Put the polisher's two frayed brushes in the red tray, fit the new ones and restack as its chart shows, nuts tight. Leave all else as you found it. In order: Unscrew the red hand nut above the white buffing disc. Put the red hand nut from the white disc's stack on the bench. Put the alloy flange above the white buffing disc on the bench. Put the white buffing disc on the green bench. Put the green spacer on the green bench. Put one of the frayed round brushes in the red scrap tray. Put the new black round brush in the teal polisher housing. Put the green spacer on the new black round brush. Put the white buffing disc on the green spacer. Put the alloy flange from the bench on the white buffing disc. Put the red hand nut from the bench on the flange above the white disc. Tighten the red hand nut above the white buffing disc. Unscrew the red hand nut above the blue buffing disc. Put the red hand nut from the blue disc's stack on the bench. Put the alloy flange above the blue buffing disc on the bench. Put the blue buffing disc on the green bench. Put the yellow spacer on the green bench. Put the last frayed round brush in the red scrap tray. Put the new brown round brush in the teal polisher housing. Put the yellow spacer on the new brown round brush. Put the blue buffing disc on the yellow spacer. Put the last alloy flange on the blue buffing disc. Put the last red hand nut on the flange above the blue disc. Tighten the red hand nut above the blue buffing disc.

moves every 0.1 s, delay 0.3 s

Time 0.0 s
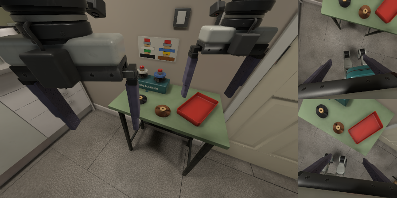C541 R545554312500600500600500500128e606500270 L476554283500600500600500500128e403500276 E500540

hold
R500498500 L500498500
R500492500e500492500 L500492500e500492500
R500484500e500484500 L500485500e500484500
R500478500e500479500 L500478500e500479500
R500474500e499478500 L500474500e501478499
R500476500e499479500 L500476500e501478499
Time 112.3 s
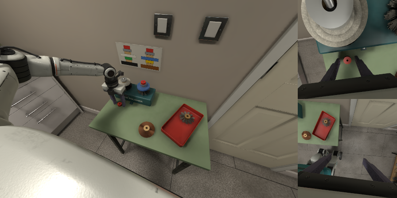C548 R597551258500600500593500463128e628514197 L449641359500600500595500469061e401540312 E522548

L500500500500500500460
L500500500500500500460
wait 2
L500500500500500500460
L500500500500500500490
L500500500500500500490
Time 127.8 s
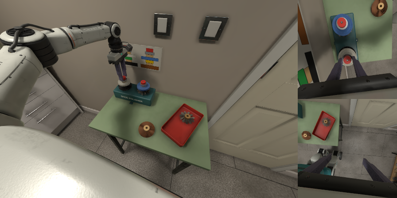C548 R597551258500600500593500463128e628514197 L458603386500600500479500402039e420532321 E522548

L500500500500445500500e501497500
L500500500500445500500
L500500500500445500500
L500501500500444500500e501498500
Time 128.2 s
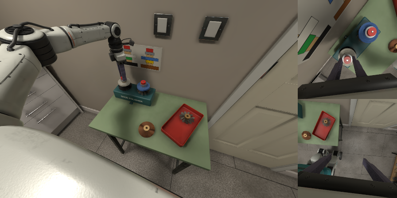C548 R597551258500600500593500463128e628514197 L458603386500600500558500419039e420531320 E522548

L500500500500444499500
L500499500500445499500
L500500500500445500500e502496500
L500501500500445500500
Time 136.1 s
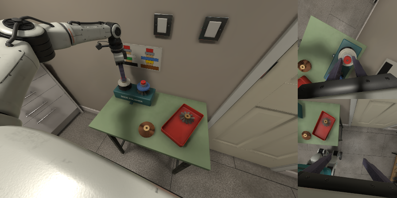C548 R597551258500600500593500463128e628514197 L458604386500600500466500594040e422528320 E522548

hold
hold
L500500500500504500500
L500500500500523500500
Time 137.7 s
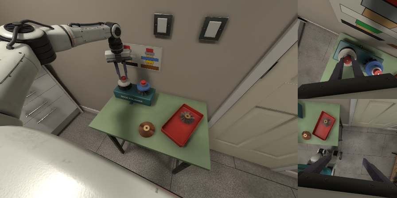C548 R597551258500600500593500463128e628514197 L458604386500600500599500515030e421530320 E522548

L500500500500555500500
L500500500500555500500
L499500500500556500500
L499500500500556500500e500499500
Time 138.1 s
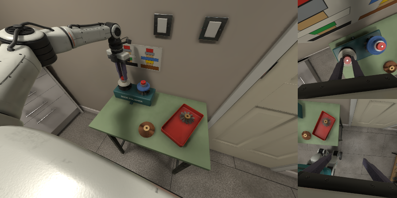C548 R597551258500600500593500463128e628514197 L458604386500600500578500437030e420531320 E522548

L499500500500555500500
L500500500500555500500
L500500500500555501500
L499500500500555501500e501499500
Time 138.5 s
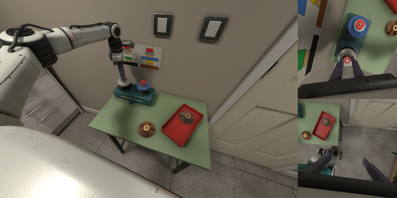C548 R597551258500600500593500463128e628514197 L458604386500600500506500400030e420532320 E522548

L499500500500552500500
L499500500500533500500
hold
hold
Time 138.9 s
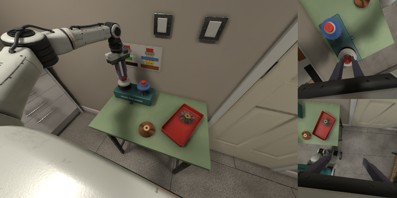C548 R597551258500600500593500463128e628514197 L458604386500600500431500428030e420533321 E522548

hold
L500500500500500500510
hold
hold
hold
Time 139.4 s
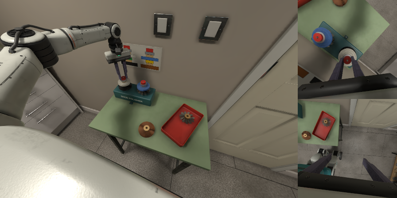C548 R597551258500600500593500463128e628514197 L458604386500600500413500451030e420533321 E522548

L500500500500488500500
L500500500500466500500
L500500500500450500500e500498500
L500500500500445500500
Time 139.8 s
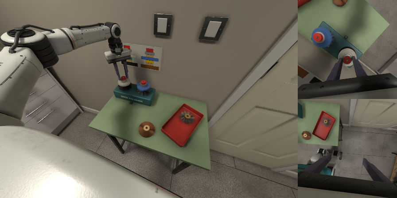C548 R597551258500600500593500463128e628514197 L458604386500600500413500451040e420533321 E522548

L501500500500445500500
L500500500500445500500e501497500
L500500500500444500500
L501499500500444500500
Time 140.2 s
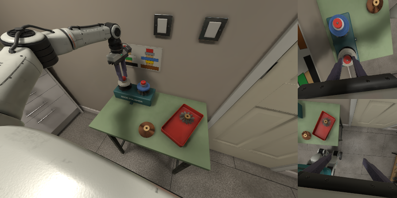C548 R597551259500600500593500463128e628514197 L458604386500600500469500405040e420533321 E522548

L500500500500445500500e501497500
L500500500500445500500
L500500500500445500500
L500500500500445500500e501498500
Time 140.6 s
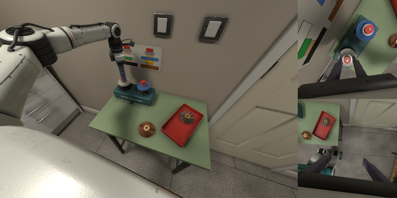C548 R597551258500600500593500463128e628514197 L458604386500600500550500413040e420532321 E522548

L500500500500444499500
L500500500500444499500e501495500
L500501499499445500500
L500500500500445500500
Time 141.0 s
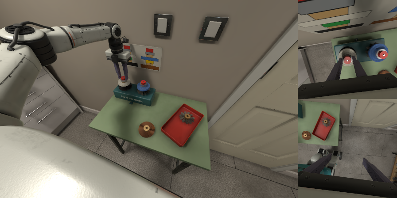C548 R597551258500600500593500463128e628514197 L458604386500600500598501478040e421531320 E522548

L500500500500445500500
L500500500500444500500e502496500
L500500500500444500500
L500499500500445500500
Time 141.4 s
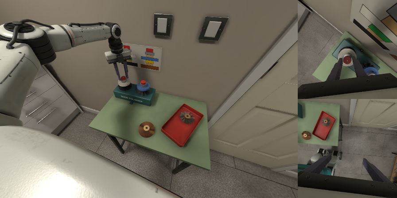C548 R597551258500600500593500463128e628514197 L458604386500600500588500548040e421530320 E522548

L500500500500445499500
L500500500500445500500e501496499
L500500500500457500500
L501499500500479500500
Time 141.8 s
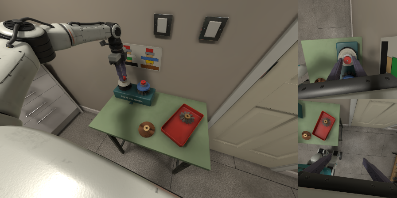C548 R597551258500600500593500463128e628514197 L458604386500600500513500599040e421529320 E522548

hold
hold
L500501500500500500460
hold
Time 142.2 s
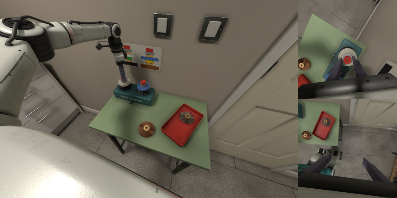C548 R597551258500600500593500463128e628514197 L458604386500600500464500593040e422528320 E522548

hold
hold
hold
hold
L500499500500512500500
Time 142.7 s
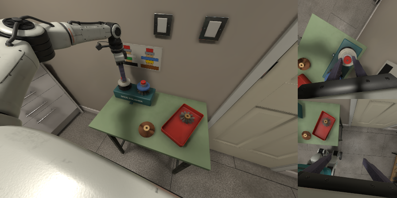C548 R597551258500600500593500463128e628514197 L458604386500600500464500593040e422528320 E522548

L500499500500532500500
L500500500500545500500e499500499
L500500500500550500500
L500500500500551500500
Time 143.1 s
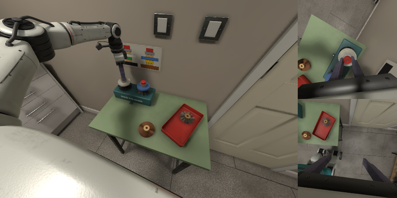C548 R597551258500600500593500463128e628514197 L458604386500600500470500596030e422528320 E522548

L500499500500550500500
L500499500500550500500e499500499
L500500500500551500500
L500500500500551500500
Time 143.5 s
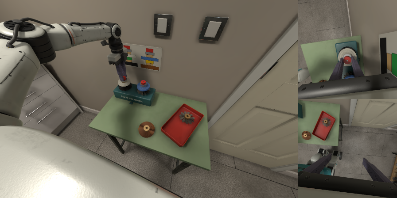C548 R597551259500600500593500463128e628514197 L458604386500600500532500595030e421529321 E522548

L500500500500551500500
L500500500500550500500e499499499
L500500500500550500500
L500500500500551500500
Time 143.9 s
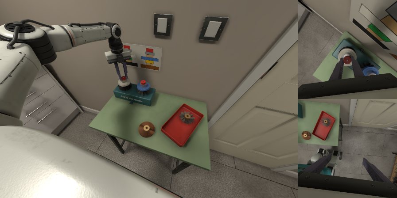C548 R597551258500600500593500463128e628514197 L458604386500600500592500539030e421530321 E522548

L500500500500551500500
L500499500500539500500
L500499500500519500500
hold
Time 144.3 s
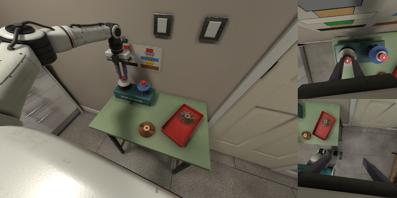C548 R597551259500600500593500463128e628514197 L458604386500600500594500465030e421531321 E522548

hold
hold
hold
hold
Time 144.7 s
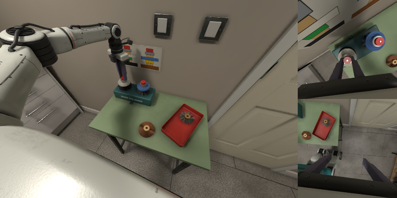C548 R597551258500600500593500463128e628514197 L458604386500600500575500434030e420532321 E522548

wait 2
L500499500500521500500e501497500
L500499500500543500500
L500499500500551500500
L500499500500550500500
L500499500500550500500e500500500
L500499500500551500500
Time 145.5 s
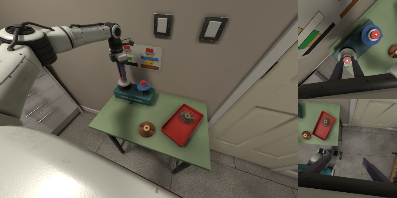C548 R597551258500600500593500463128e628514197 L458604386500600500559500420030e420531320 E522548

L500499500500551500500
L500499500500551500500
L500499500500551500500e501500501
L500499500500547500500
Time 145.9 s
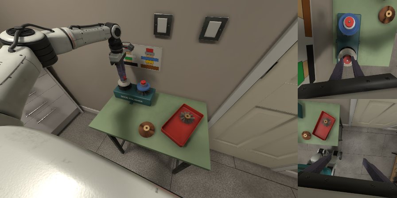C548 R597551258500600500593500463128e628514197 L458604386500600500478500402030e420532321 E522548

L500499500500530500500
L500499500500511500500
hold
hold
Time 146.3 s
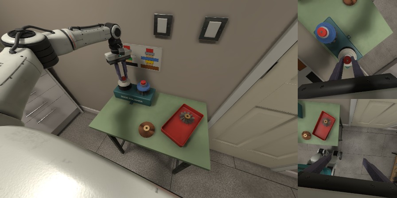C548 R597551258500600500593500463128e628514197 L458605386500600500423500436030e420534321 E522548

L500499500500500500510
L500499500500500500509
hold
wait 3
L500500499500489500500
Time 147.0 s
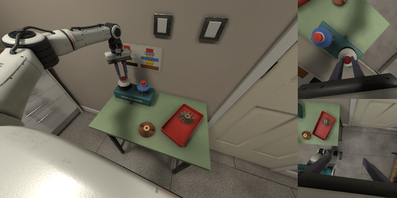C548 R597551258500600500593500463128e628514197 L458605386500600500413500451030e420534321 E522548

L500500500500469500500e501496500
L500500500500454500500
L500500500500450500500
L500500500500450500500
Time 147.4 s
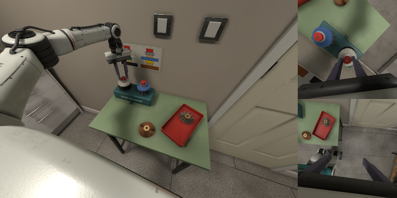C548 R597551258500600500593500463128e628514197 L458604386500600500416500446039e420534321 E522548

L500500500500450500500e501497500
L500500500500450500500
L500500500500450500500
L500500499499449500500
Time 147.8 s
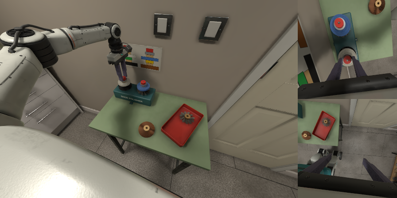C548 R597551258500600500593500463128e628514197 L458604386500600500472500404039e420533321 E522548

L500500499499449500500e501497499
L500500500500461500500
L500500501500481500500
L500500500
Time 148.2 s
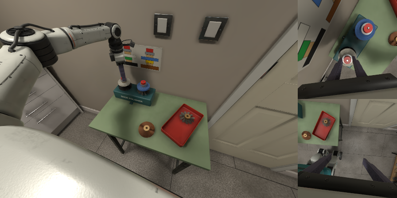C548 R597551258500600500593500463128e628514197 L458604386500600500546500411039e420532321 E522548

hold
L500499500500501500461
hold
L500500500
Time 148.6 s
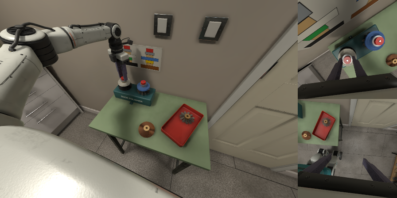C548 R597551258500600500593500463128e628514197 L458604386500600500574500433039e421532321 E522548

hold
hold
hold
L500500500500512500500
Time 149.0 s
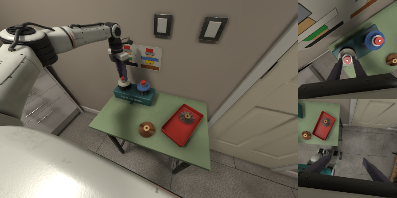C548 R597551258500600500593500463128e628514197 L458604386500600500574500432031e421532321 E522548

L500500500500534500500
L500500500500549500500e499500499
L500500500500554500500
L500500500500554500500
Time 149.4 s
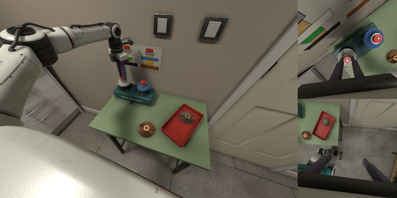C548 R597551258500600500593500463128e628514197 L458604386500600500564500423030e421532321 E522548

L500500500500554500500e500500500
L500500500500555500500
L501500500500557500500
L500500500500546500500
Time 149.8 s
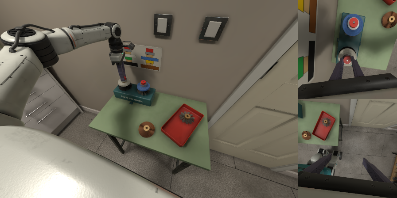C548 R597551258500600500593500463128e628514197 L458604386500600500499500400030e421533321 E522548

L500500500500523500500
L500500500
hold
hold
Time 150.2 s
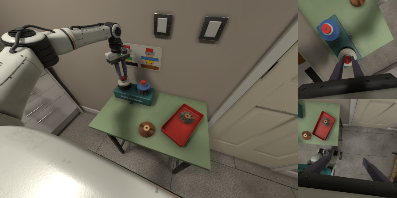C548 R597551258500600500593500463128e628514197 L458604386500600500431500428030e421533321 E522548

hold
hold
L500501499
hold
hold
L500501499500503500531
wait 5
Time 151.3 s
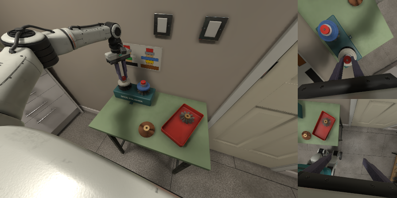C548 R597551258500600500593500463128e628514197 L458604386500600500430500429030e420533321 E522548

hold
hold
L500496500500501499500
L500489500500502499500
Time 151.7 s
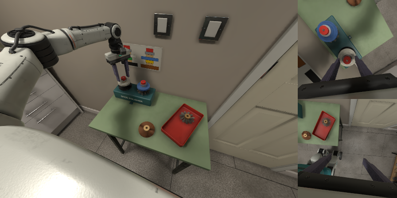C548 R597551258500600500593500463128e628514197 L458604385500600500428500430061e420533321 E522548

L506483498500504500500
L516480495500506501500e508489501
L529483491500507500500e513489503
L541488486500506500500e517490503
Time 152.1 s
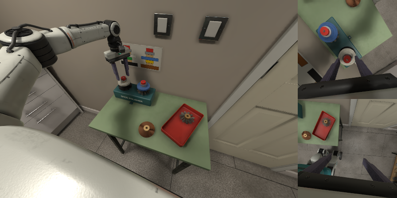C548 R597551258500600500593500463128e628514197 L458601385501600500426500432061e420533320 E522548

L548496483500506500500
L551501483500507500500
L546509485500507500500
L536515488500506500500
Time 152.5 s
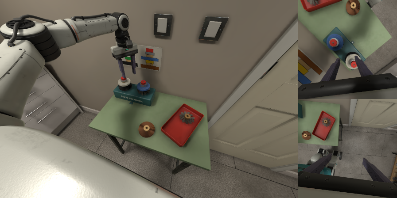C548 R597551258500600500593500463128e628514197 L472595381500600500420500440061e425528321 E522548

L522519492499505500500
L510518497500504499500
L502514500500503499500e499504500
L499508500e499501500
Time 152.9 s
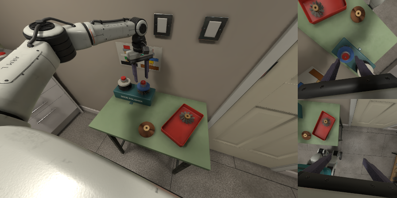C548 R597551258500600500593500463128e628514197 L490599375499600500415500448061e435530323 E522548

Le500499500
hold
hold
hold
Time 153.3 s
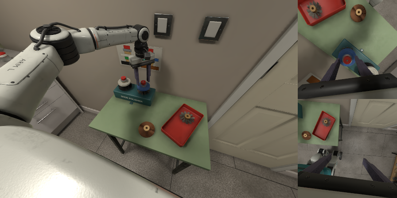C548 R597551258500600500593500463128e628514197 L491604374500600500413500451061e436532324 E522548

L500500500500500500460
L500500500500500500460
L500500500500500500460
L500500500500500500460
L499500500500500500469
hold
